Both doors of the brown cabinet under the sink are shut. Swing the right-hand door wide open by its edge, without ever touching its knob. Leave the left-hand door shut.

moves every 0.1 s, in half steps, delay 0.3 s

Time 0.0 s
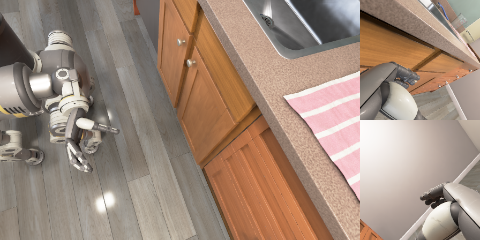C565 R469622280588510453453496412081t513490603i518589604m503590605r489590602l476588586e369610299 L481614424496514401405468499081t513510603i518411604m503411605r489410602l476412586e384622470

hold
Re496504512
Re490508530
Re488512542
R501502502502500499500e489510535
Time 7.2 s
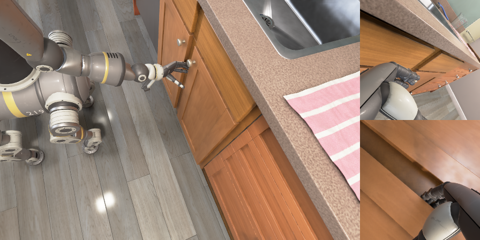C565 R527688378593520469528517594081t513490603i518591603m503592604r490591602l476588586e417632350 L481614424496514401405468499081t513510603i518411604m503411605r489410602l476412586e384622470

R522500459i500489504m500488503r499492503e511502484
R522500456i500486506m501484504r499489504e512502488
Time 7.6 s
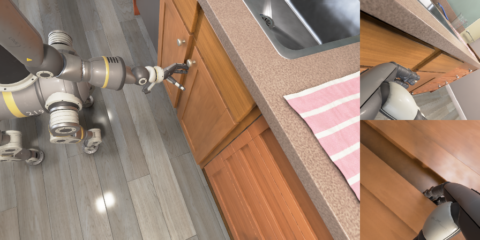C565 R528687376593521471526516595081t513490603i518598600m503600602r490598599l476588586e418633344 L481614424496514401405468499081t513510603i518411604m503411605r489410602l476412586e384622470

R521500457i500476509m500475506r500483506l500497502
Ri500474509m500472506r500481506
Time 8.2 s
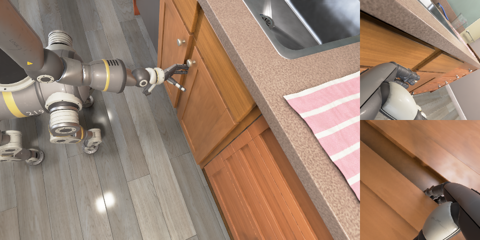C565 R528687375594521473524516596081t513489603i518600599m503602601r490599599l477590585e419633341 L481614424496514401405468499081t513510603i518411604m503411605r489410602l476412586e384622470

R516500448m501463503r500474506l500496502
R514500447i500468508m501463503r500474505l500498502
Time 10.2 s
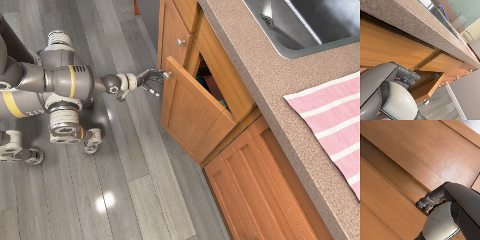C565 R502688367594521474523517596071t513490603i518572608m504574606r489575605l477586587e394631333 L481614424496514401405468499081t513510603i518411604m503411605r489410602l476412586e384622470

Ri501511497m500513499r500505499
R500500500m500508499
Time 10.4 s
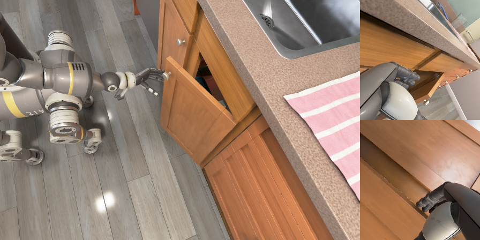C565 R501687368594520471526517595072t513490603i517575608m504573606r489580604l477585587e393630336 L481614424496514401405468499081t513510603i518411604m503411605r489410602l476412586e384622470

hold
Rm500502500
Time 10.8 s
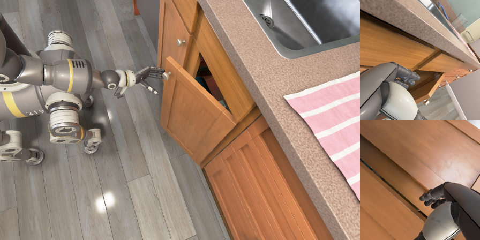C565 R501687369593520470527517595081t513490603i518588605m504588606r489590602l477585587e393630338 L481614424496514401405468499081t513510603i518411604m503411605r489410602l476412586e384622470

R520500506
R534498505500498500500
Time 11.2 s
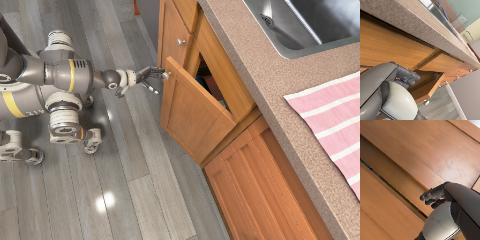C565 R502688369593520470527517595081t513490603i518589604m504590606r489590602l477586587e393630339 L481614424496514401405468499081t513510603i518411604m503411605r489410602l476412586e384622470

R524502469
R501500467500498500500
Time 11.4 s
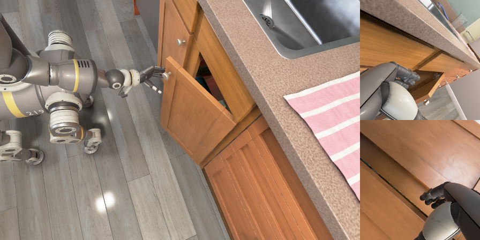C565 R506687370593520470526517595081t513490603i518589604m504590606r489590602l477586587e396631339 L481614424496514401405468499081t513510603i518411604m503411605r489410602l476412586e384622470

R481498472500496500500e481496476
R465500465e466492474
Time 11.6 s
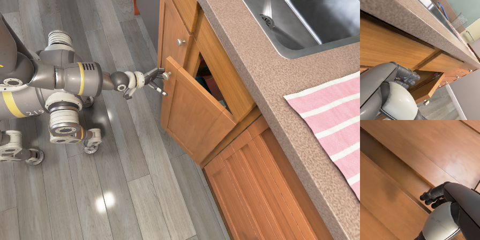C565 R510688368594520472525517595081t513490603i518589604m504590606r489590602l477586587e400632336 L481614424496514401405468499081t513510603i518411604m503411605r489410602l476412586e384622470

R458500453500496500500e458490469
R449500440e450486465
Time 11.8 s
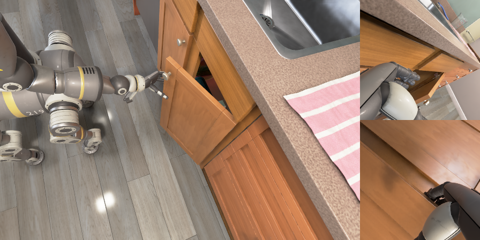C565 R509687365594520472524517596081t513490603i518589604m504590606r489590602l477586587e401632333 L481614424496514401405468499081t513510603i518411604m503411605r489410602l476412586e384622470

R443500429499496498500e448480461
R445500417499492498500e456476443
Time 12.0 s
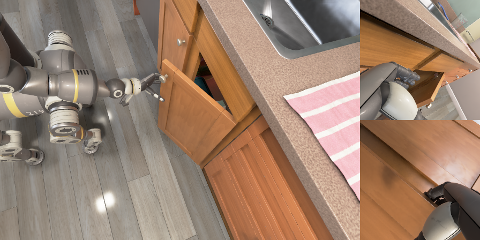C565 R505687361594520474523517596081t513490603i518590604m504590606r489590602l477586587e398631330 L481614424496514401405468499081t513510603i518411604m503411605r489410602l476412586e384622470

R448500410500490500500e465472427
R454500404500490500500
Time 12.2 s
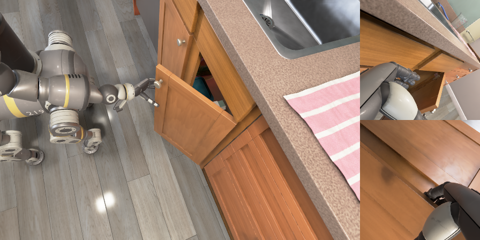C565 R500687354595521475522517596081t513490603i518590604m504590606r489590602l477586587e392630326 L481614424496514401405468499081t513510603i518411604m503411605r489410602l476412586e384622470

R460498400502490499500i499499500
R468500398500492500500e485476448
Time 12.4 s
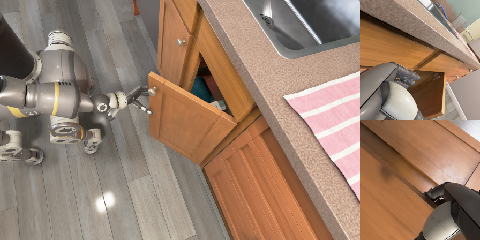C565 R495687347595520477520517597081t513490603i518590604m504590606r489590602l477586587e387627321 L481614424496514401405468499081t513510603i518411604m503411605r489410602l476412586e384622470

R474500396500494500500e489484470
R481500395e497486472
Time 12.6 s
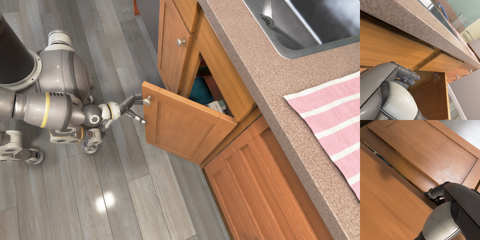C565 R489687335596520482515517597081t513490603i518589604m504590606r489590602l477586587e384624312 L481614424496514401405468499081t513510603i518411604m503411605r489410602l476412586e384622470

R487500393500498500500i501503499e507490473
R496500393i501504499e517494471
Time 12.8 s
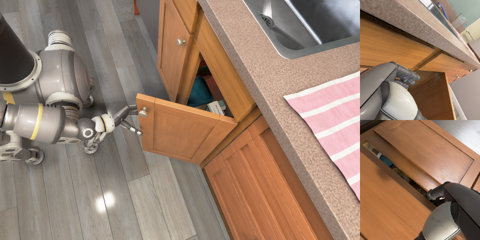C565 R486687326597520484513517598081t513490603i517587605m504590606r489590602l477586587e383621306 L481614424496514401405468499081t513510603i518411604m503411605r489410602l476412586e384622470

R503502393i501505499e528494465
R511500395500502500500i500503499e536494459
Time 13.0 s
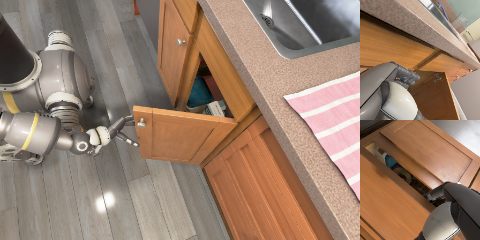C565 R484687312597520486511517598081t513489603i517586605m504590606r489590602l477586587e382620303 L481614424496514401405468499081t513510603i518411604m503411605r489410602l476412586e384622470

R515500397500504500500e540496462
R520500406499506498500e544504476
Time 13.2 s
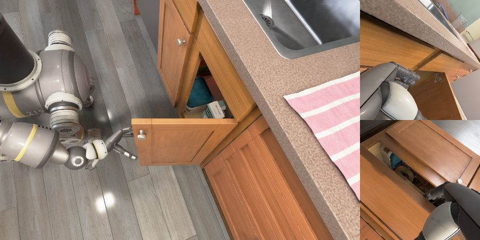C565 R483687301597520486510516598081t513489603i518588604m504590606r489590602l477586587e384619300 L481614424496514401405468499081t513510603i518411604m503411605r489410602l476412586e384622470

R524500413499508498500e547508485
R524500427500508500500i500499500e546504486
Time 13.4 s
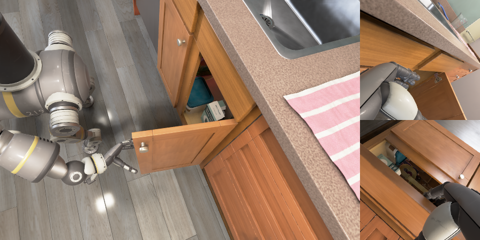C565 R485687290597520486511516598081t513489603i518590604m504590606r489590602l477586587e388618296 L481614424496514401405468499081t513510603i518411604m503411605r489410602l476412586e384622470

R522500440e542500484
R519500454500506500500e537500487
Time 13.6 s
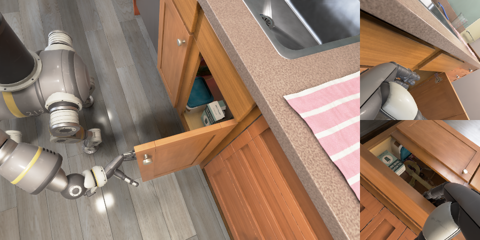C565 R487687280597520483513516598081t513489603i517590604m504590605r489590602l477586587e392619293 L481614424496514401405468499081t513510603i518411604m503411605r489410602l476412586e384622470

R516500465500506500500e527500491
R512500477
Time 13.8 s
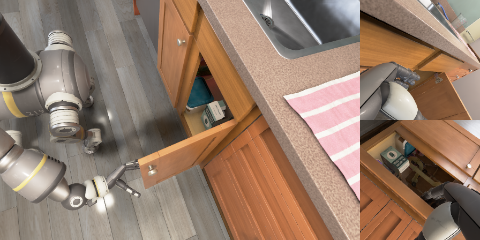C565 R489687272596520481516516597081t513489603i517589604m504590605r489590602l477586587e397619291 L481614424496514401405468499081t513510603i518411604m503411605r489410602l476412586e384622470

R508502486
R506500494500502500500
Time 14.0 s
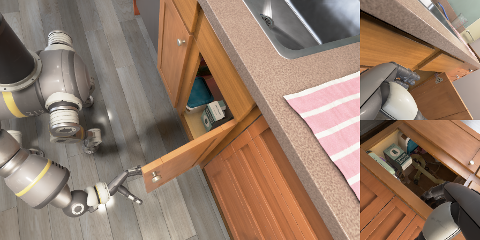C565 R491688268596520480517516597081t513489603i517589604m504590605r489590602l477586587e402619290 L481614424496514401405468499081t513510603i518411604m503411605r489410602l476412586e384622470

hold
hold
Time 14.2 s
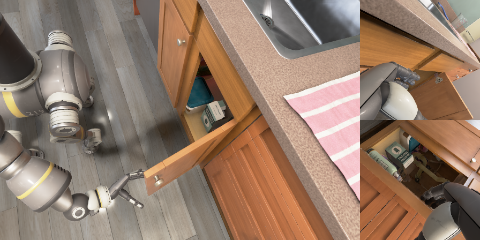C565 R492688265596520478518516597081t513489603i517589604m504590605r489590602l477586587e404619289 L481614424496514401405468499081t513510603i518411604m503411605r489410602l476412586e384622470

hold
hold
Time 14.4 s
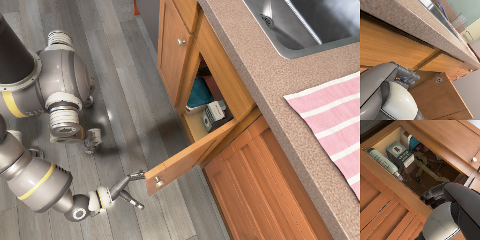C565 R493687264596520478519516597081t513489603i517589604m504590605r489590602l477586587e405619288 L481614424496514401405468499081t513510603i518411604m503411605r489410602l476412586e384622470

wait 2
R486500508
R471498518
R452492525
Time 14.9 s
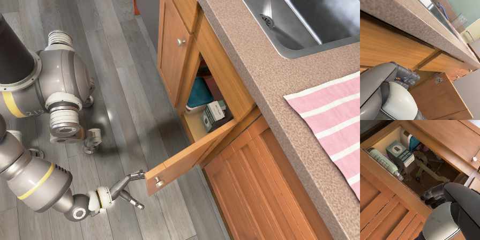C565 R493687264595520478519516597081t513489603i517589604m504590605r489590602l477586587e405619289 L481614424496514401405468499081t513510603i518411604m503411605r489410602l476412586e384622470

R437484527
R425478522
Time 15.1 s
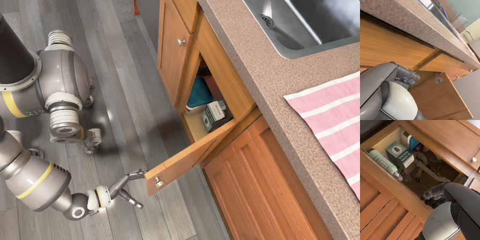C565 R491687266595520478519516597081t513489603i517589604m504590605r489590602l477586587e403619289 L481614424496514401405468499081t513510603i518411604m503411605r489410602l476412586e384622470

R422474517
R430474512
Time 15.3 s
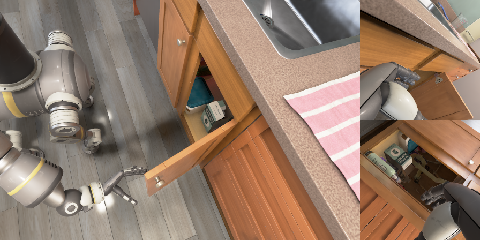C565 R485686268595520478519516597081t513489603i517589604m504590605r489590602l477586587e397618290 L481614424496514401405468499081t513510603i518411604m503411605r489410602l476412586e384622470

R445476510
R461480505
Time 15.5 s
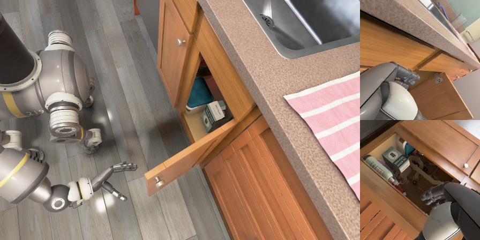C565 R477684271595520477519516597081t513489603i517589604m504590605r489590602l477586587e388616292 L481614424496514401405468499081t513510603i518411604m503411605r489410602l476412586e384622470

R476488503
R488494500
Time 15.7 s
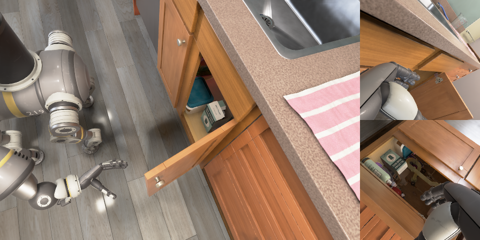C565 R471682272595520477519516597081t513489603i517589604m504590605r489590602l477586587e380614293 L481614424496514401405468499081t513510603i518411604m503411605r489410602l476412586e384622470

R497498499
R500500500
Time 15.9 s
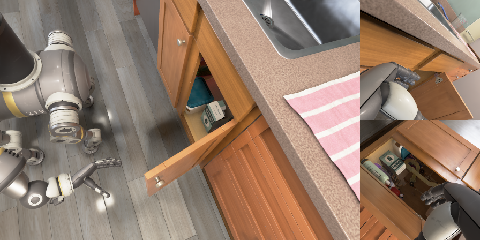C565 R467679272595520477519517597081t513489603i517589604m504590605r489590602l477586587e376611294 L481614424496514401405468499081t513510603i518411604m503411605r489410602l476412586e384622470

hold
hold
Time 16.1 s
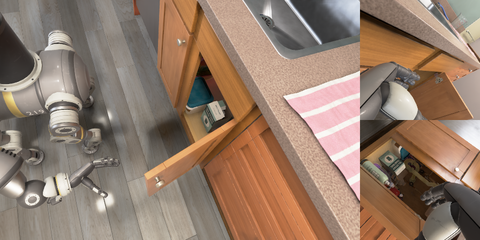C565 R465679272595520478519516597081t513489603i517589604m504590605r489590602l477586587e375611294 L481614424496514401405468499081t513510603i518411604m503411605r489410602l476412586e384622470

hold
hold
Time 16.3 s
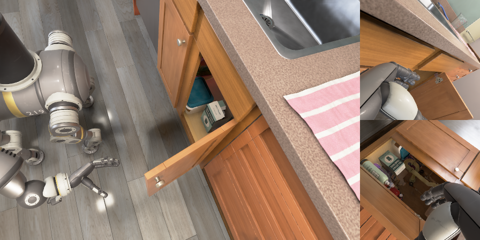C565 R465679272595520478519516597081t513489603i517589604m504590605r489590602l477586587e375611294 L481614424496514401405468499081t513510603i518411604m503411605r489410602l476412586e384622470

hold
hold
